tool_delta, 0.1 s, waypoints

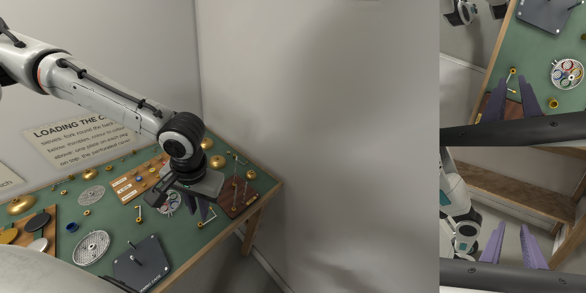R 208 653 21, -78 44 44, 49 0 87, 30. L -57 406 215, 1 100 3, -93 0 36, 24. Base. Camera 1362, 0 64 77, 100 0 0

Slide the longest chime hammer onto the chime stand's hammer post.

R494499498500498500500 L505501531500502501500 B500500500
